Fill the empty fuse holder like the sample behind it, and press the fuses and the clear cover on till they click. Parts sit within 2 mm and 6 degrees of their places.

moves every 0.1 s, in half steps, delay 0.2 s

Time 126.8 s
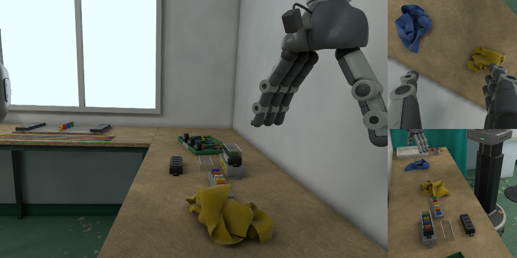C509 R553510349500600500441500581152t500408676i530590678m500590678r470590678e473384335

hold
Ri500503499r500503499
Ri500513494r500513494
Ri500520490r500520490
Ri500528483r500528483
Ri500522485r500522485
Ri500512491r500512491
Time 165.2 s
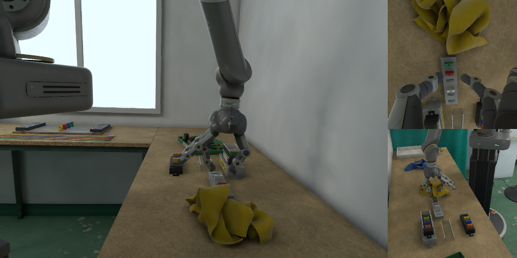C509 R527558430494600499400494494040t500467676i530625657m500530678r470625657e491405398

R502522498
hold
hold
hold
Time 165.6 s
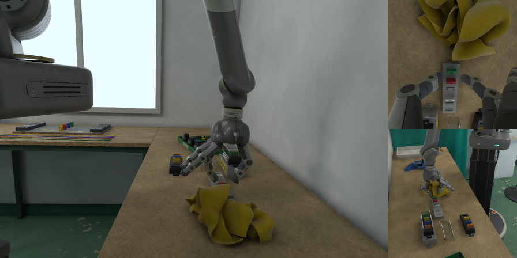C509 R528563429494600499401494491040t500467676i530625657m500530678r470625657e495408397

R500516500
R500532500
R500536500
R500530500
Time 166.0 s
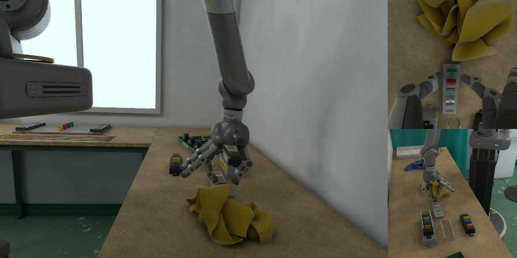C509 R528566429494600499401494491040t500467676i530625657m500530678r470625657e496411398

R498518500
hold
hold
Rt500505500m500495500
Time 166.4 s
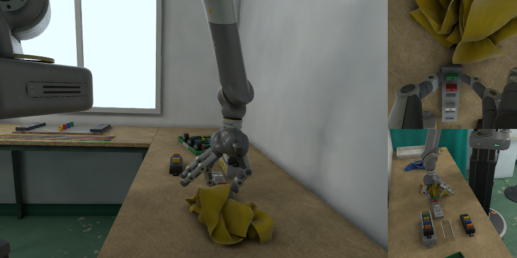C509 R528570429494600499401494491040t500467676i530625657m500530678r470625657e498414399

Rt500512500m500487500
Rt500512500m500487500
Rt500502500m500497499
Rt500503498i500498501m500494497r500497502
Rt500506497i500494505m500489495r500493506
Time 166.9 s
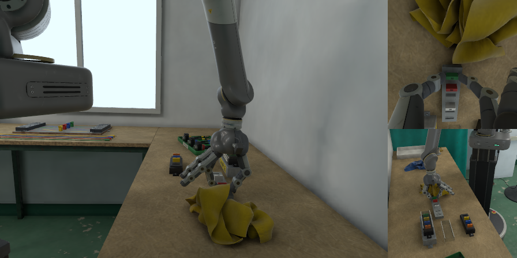C509 R528570429494600499401494491025t500474677i530625657m500523679r470625657e498414399

Rt500508497i500493506m500488496r500493506
Ri500492506m500488496r500492506
Ri500492506r500492506
Ri500492506r500492506
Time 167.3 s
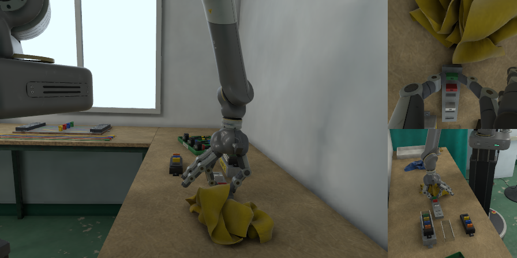C509 R528570429494600499401494491024t500474676i530619662m500522678r470618662e498414399

Ri500492505r500492505
R500496500i500492505r500492505
R500484500i500492505r500492505
R500466500i500492505r500492505
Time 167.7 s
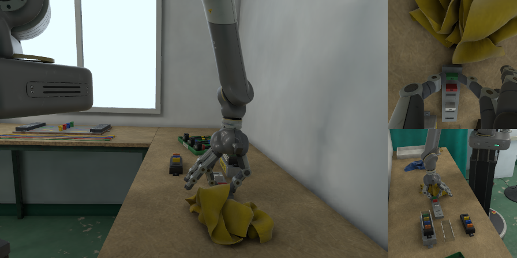C509 R528570429494600499401494491024t500474676i530609669m500522678r470608669e498413399

R498442502i500492504r500492504
R495430507500504500500
R486436518500522500500
R476454530500542502500i500496501r500497501
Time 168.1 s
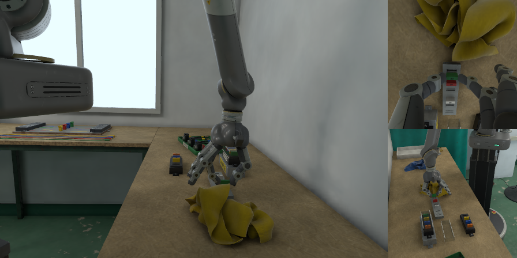C509 R528561429495600500401495491024t500474676i530599675m500522678r470599675e493405396

R473476536498562502500
R470490541498576500500
R466498545500582500500e457494549
R463498548500582500500
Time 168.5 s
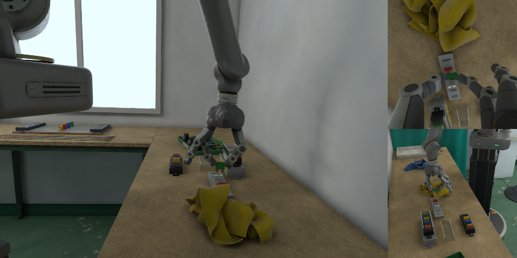C509 R523552436494600501404494529024t500474676i530594676m500522678r470595676e484400401

R461500550500582500500
R461500550500582500500
R463500550500582500500
R461500552500582500500
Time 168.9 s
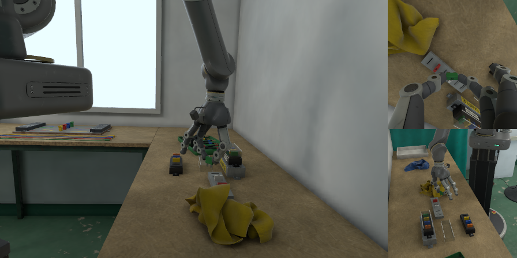C509 R514552447496600504441494581024t500474676i530594676m500522678r470595676e474400412

R461500552500582500500
R461500550500582500500e427510555
R461500550500582500500e421514554
R461500552500582500500e422518550
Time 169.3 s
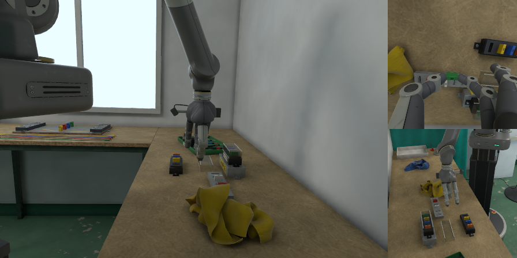C509 R506552459500600506501494600024t500474676i530594676m500522678r470595676e459401424

R461500550500582500500e422522546
R463500550500582498500e419526542
R463502550500582498500
R463502550500582500500
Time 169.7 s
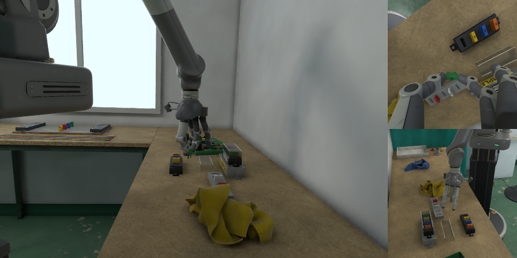C509 R497552470503600505561495579024t500474676i530594676m500522678r470595676e442406434

R470504541500582500500
R476508532500576500500
R480520529500552500500
R482532527500526500500
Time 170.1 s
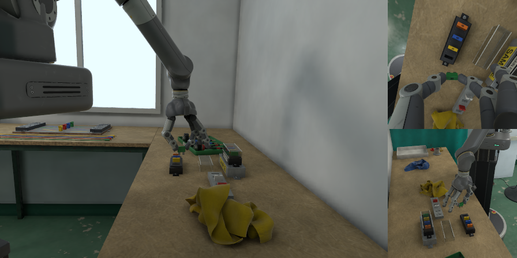C509 R490553480505600501596495528024t500474676i530594676m500522678r470595676e426415442

R488538518502510500500
R493536507
R498522500500502500500
hold
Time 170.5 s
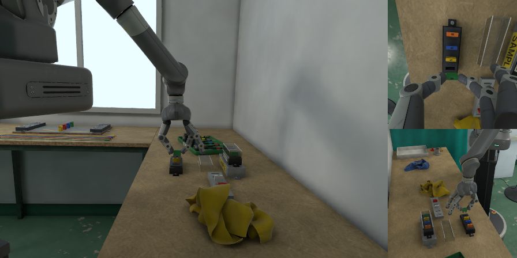C509 R487560485505600500599495508024t500474676i530594676m500522678r470595676e424422445

hold
hold
hold
R498502498502498502500t500516494i500506498m500476490r500505498
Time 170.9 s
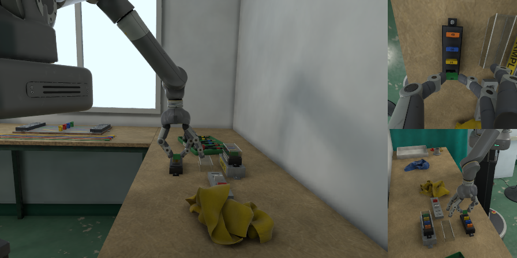C509 R486561485505600500600495508024t500474676i530594676m500522678r470595676e424423446

R498508498t500528488i500507497m500459479r500506497
R500522498500498502500t500536482i500504499m500450469r500503499
R500534500i500499501m500450469r500499501
R500532500502500498500i500496502m500449468r500496502e496524511
R498522500501500494500e483516507
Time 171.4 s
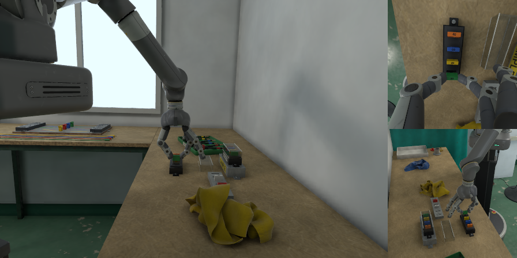C509 R486565484504600501599496509021t500476675i530600674m500521677r470600674e426425447

R498524498i500497501r500497501
R498530500500500498500
R500526500
hold
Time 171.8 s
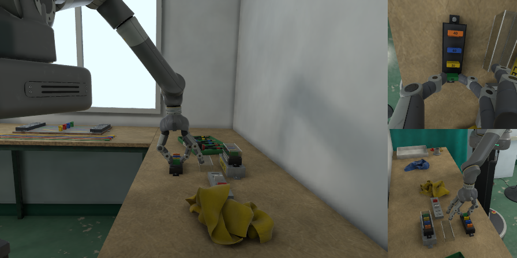C509 R486568484507600501599493509021t500477674i530596676m500521677r470595676e424427448

hold
R500512500t500518494m500471488
R500504500t500501500m500499500
R500504500t500498500m500501500
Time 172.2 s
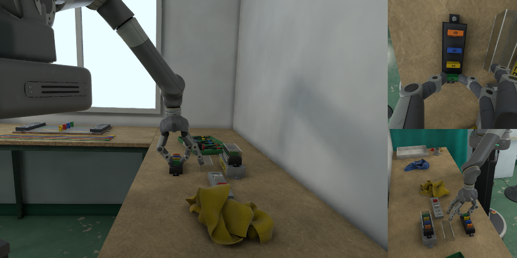C509 R486568484507600502599493509021t500477674i530595676m500522677r470595676e424427448

R500504500t500497500m500502500
Rt500497500m500502500
Rt500491500i500508496m500508500r500508496
Rt500479501i500519490m500517500r500517491
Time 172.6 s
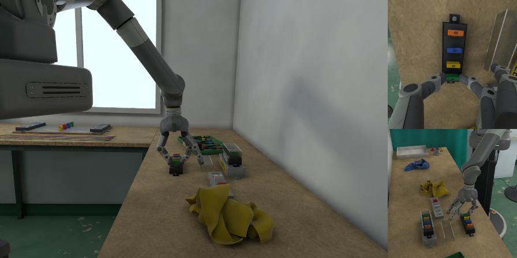C509 R486568484507600501599493509027t500474674i530595676m500525678r470595676e424427448

Rt500467500i500520488m500523500r500517490
R500494500t500467500i500516489m500527500r500516489
R500476502t500471500m500527500r500514489
R505458503500498500500t500474501i500507495m500528500r500510492
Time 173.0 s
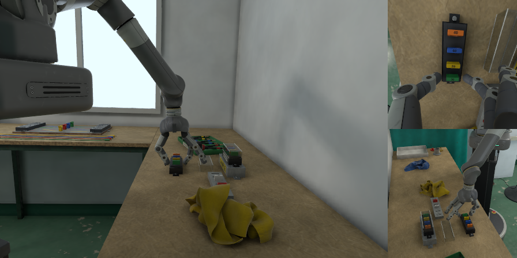C509 R486569484507600501599493509067t500452675i530614666m500543678r470611668e424427447

R516456510500490500500t500475501m500528500r500506495
R525462517500480500500t500479500m500523499r500503498
R522478515498472500500t500488500i500507494r500502499
R516490514498466500500t500493499r500502499
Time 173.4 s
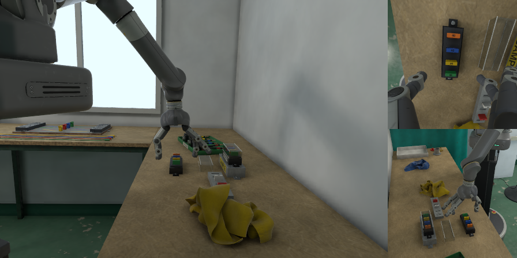C509 R488560486507600502599492515134t500420677i530619662m500578679r470622659e425422445

R516496512498466502500
R518498514498466502500
R522500515500466500500t500499500
R523500517500464500500
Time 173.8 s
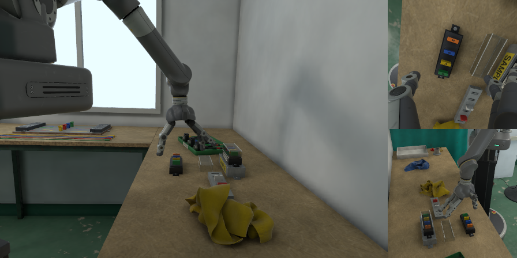C509 R492558489506600502592494539152t500411676i530624657m500587678r470625657e432421445

R522500515500464500500
R523500517500466500500
R525500517498466502500e527512502
R525500517498466502500
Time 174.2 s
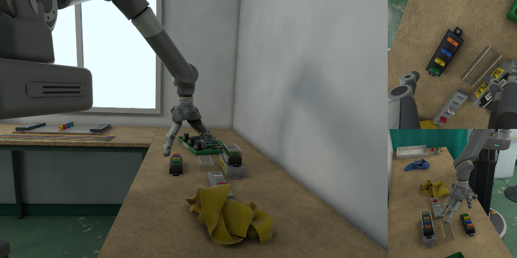C509 R497558493505600503577494563152t500410676i530624657m500587678r470625657e439422444

R523500519500466500500
R523500517500466500500
R525500517500466500500
R525500519500466500500
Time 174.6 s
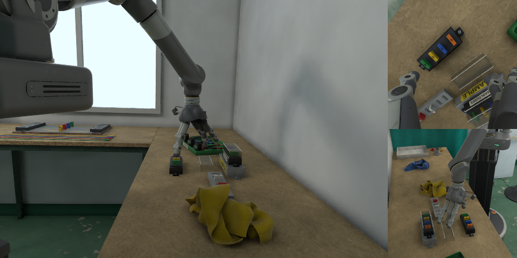C509 R502558497503600503558495582152t500410676i530624657m500587678r470625657e446425444

R525500519500466500500
R523500517498466502500
R523500517498466500500
R523500517500466500500
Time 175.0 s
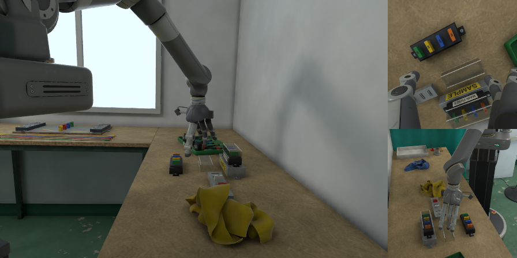C509 R508558501502600503534496594152t500410676i530624657m500587678r470625657e453428444

R518500514500464502500
R514502510500466502500
R516506510500472500500
R514512512500480500500
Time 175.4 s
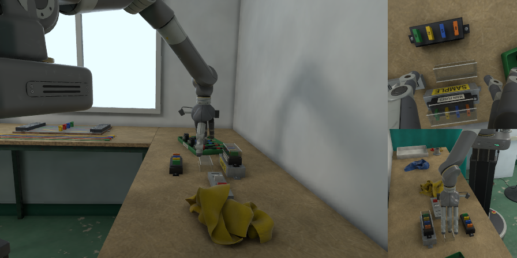C509 R512558504500600503506497600152t500410676i530624657m500587678r470625657e459431443

R514524510500490500500
R509532507
R505522503
hold
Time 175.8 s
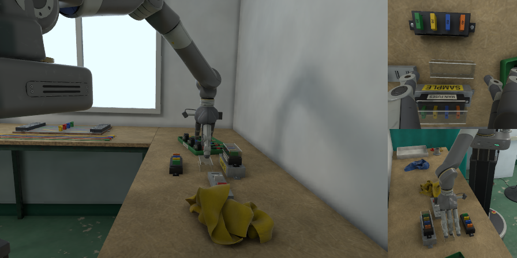C509 R515562506500600502493498600152t500410676i530624657m500587678r470625657e462438444

hold
hold
R500514502
R500528502
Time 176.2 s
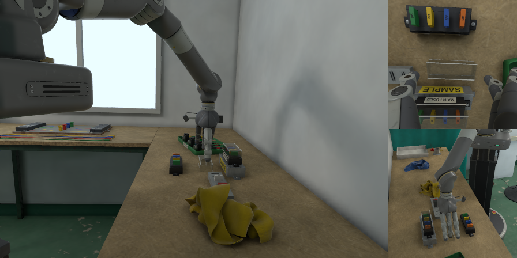C509 R515564507500600502494498600152t500410676i530624657m500587678r470625657e463438444

R500534500
R500532500
R500530498
R500524500
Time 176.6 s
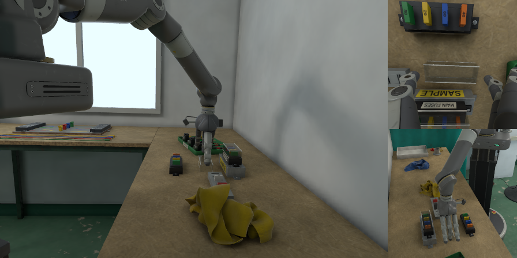C509 R515570507499600502494498600152t500410676i530624657m500587678r470625657e464443445

R500514500
hold
hold
Rt500505500m500495500
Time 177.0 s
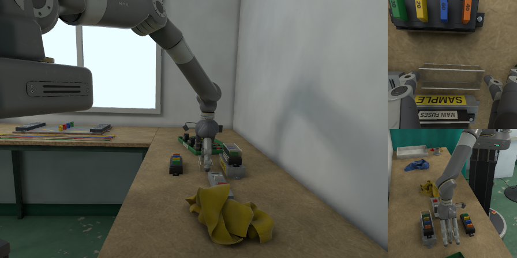C509 R515574507500600502494498600152t500410676i530624657m500587678r470625657e464446445

Rt500512500m500487500
Rt500512500m500487500
Rt500510500m500489500
Rt500498500m500497501
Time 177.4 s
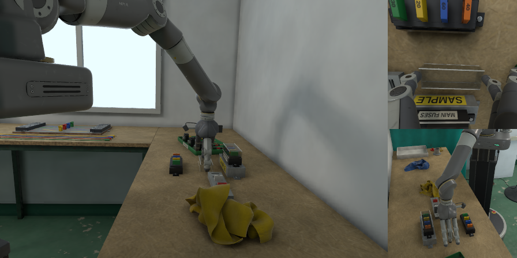C509 R515574507500600502494498600136t500419676i530624657m500578678r470625657e464446445

Rt500500502i500498502m500491503r500498502
Rt500504503i500494505m500486504r500493506
Rt500507503i500491508m500488503r500491508
Rt500511502i500492507m500487501r500491507
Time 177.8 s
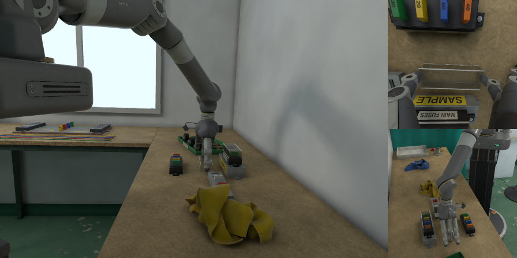C509 R515574507500600502494498600136t500416676i530622659m500575679r470623659e464446445

Ri500492506r500492506
Ri500492506r500493505
Rt500508502i500494504m500486502r500497502
hold
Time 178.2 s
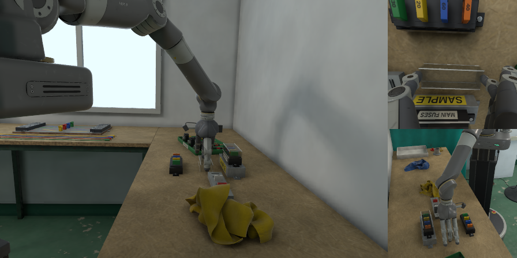C509 R515574507500600502494498600134t500418676i530610669m500576678r470609670e464446445

R500496500
R500480500i500497502
R500456500
R494428499e479448495
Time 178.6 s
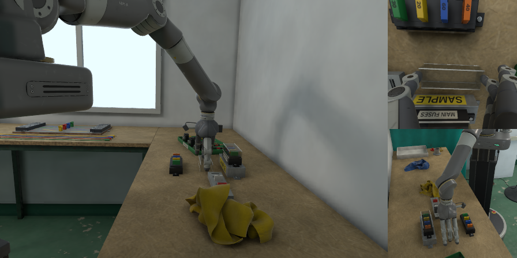C509 R515573507500600502494498600134t500418676i530608670m500576678r470606672e464444445

R481416493
R449440481500498498500
R417472470
R400492466498498500500
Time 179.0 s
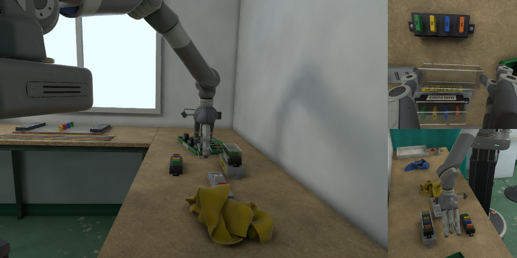C509 R510558505500600503493497600134t500418676i530605672m500575678r470606672e457430443

R402500468
R421508471500498502500
R442516476502498502500
R468528487506500501500
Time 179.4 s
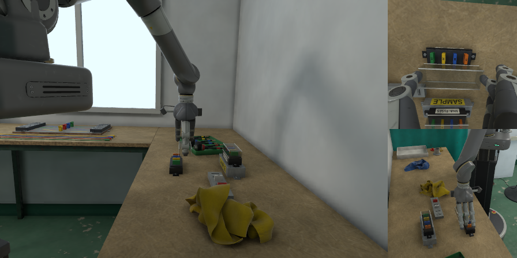C509 R489557498500600504492496600134t500418676i530605672m500575678r470606672e447418441

R487534496508500501500
R500522498
R502506500502500502500
R500498500
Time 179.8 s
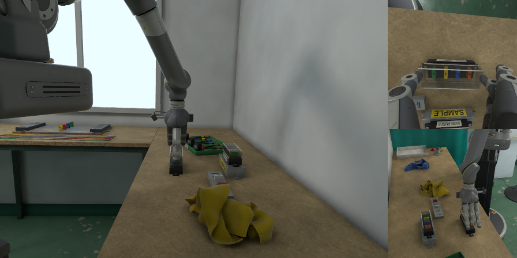C509 R485563496500600508492492599134t500418676i530605672m500575678r470606672e447418440

hold
hold
R500502500t500511502i500502499m500482502
R500506500t500520503i500503498m500469502r500505497
R500512502t500527504i500503498m500459501r500504497
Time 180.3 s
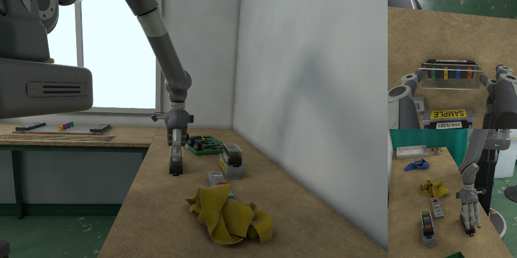C509 R485563496499600508492492599134t500418676i530606672m500575678r470606672e448418440

R500514502m500458501r500503498
R501510504i500499500
R499506506r500497502
R499508506494500501500i500497501r500498501
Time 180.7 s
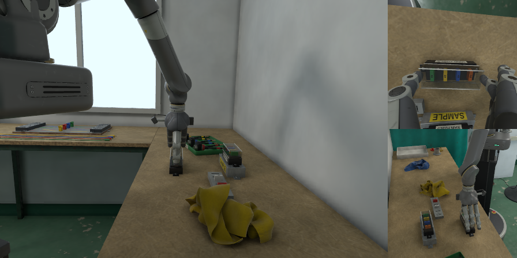C509 R485566497499600508492492599132t500419677i530608670m500575678r470609669e449420441

R499512508490498499500i500495503
R499516506492498499500i500494503r500499501
R500518500i500494503m500460500r500497502
R500524498
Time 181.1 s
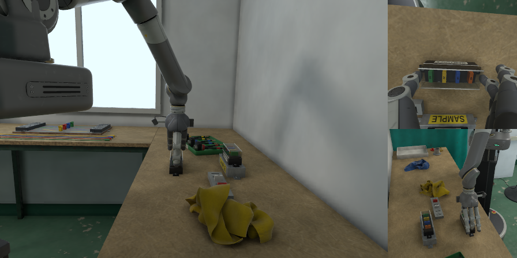C509 R485568497499600502491498600132t500418676i530602673m500574678r470607671e446424444

R500528498t500528504i500496502r500499500
R500528498t500527505i500496502m500460501
Rr500499500
Rr500496502
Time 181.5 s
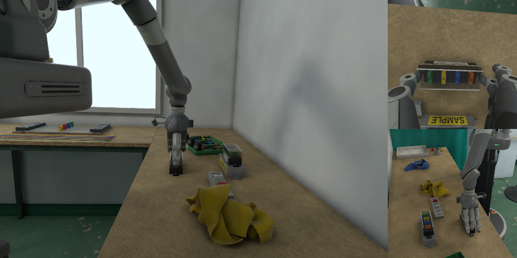C509 R485568497500600503491497600133t500417675i530597676m500573678r470604672e447425444

hold
R500524498t500521504m500470502
R500516498t500507502m500490502r500501499
R500506498t500499500m500501500r500503498
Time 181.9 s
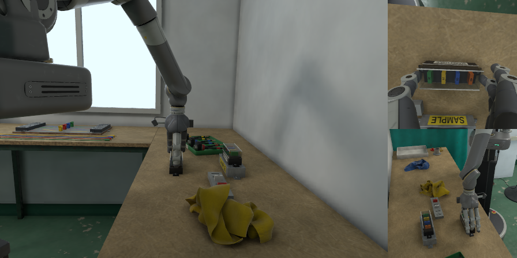C509 R485568497500600503491497600133t500417676i530595676m500573678r470601674e447425444

R500504498t500498500m500502500
Rt500497500m500502500r500502499
Rt500496501m500503501
Rt500494500i500514492m500515500r500510494
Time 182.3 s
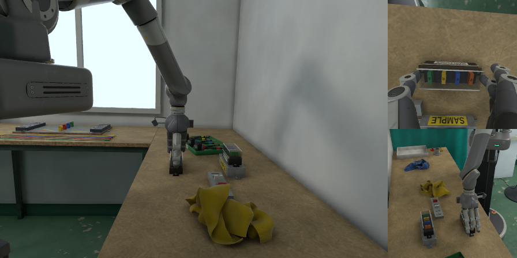C509 R485569497499600502491497600139t500414675i530595676m500576678r470603672e447425444

Rt500495500i500520488m500513500r500515490
Rt500498500i500520487m500508500r500515489
R500488500i500515489r500511491
R502470500i500511492r500507494
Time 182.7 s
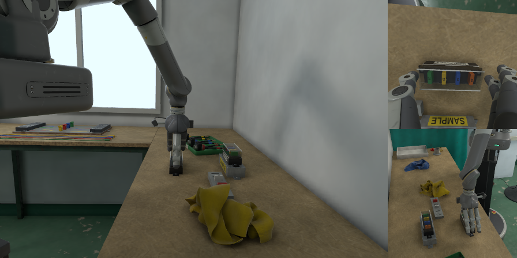C509 R485569497499600503491497600152t500408675i530612666m500590678r470617664e447425444

R499446496i500507494r500505496e480464487
R497424490i500504497e474448477
R489420479i500501499e477438469
R486426462i500504496e480434462
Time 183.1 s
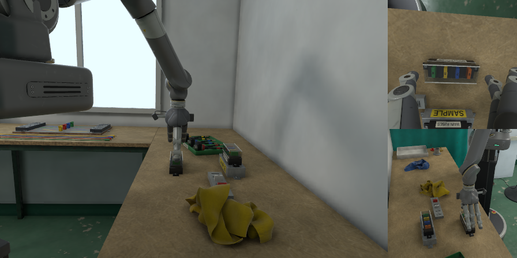C509 R485558496499600503491497600152t500408676i530622660m500589678r470624657e444416441

R484444460i500502498e483444464
R487462470i500503498e488462473
R493482483i500503497
R499494494i500502498
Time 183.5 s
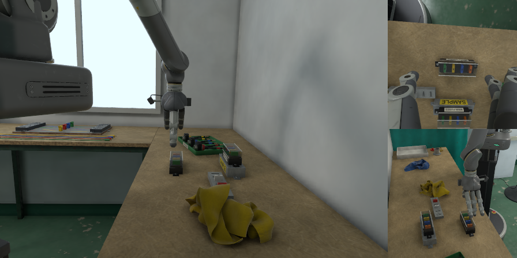C509 R482545489500600503491497600152t500409676i530623659m500589678r470624657e440404433

R500500498
hold
hold
hold
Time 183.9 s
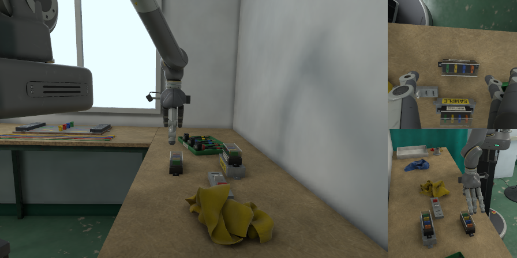C509 R481544488499600503491497600152t500409676i530625657m500589678r470624657e440403432

hold
hold
hold
hold
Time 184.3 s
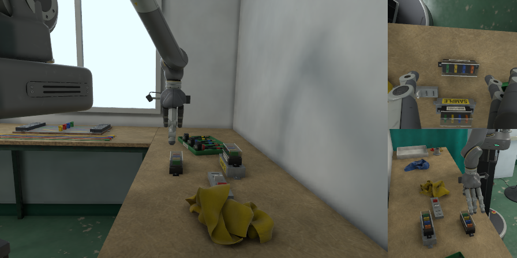C509 R481544488499600503491497600152t500409676i530625657m500589678r470624657e440403432

hold
hold
hold
hold
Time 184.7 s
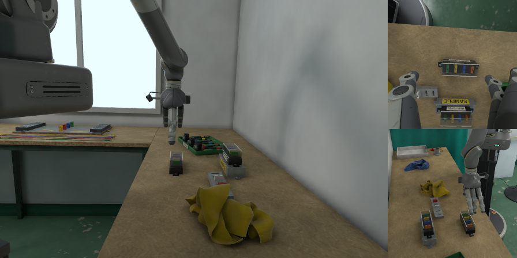C509 R481544488499600503491497600152t500409676i530625657m500589678r470624657e440403432

done
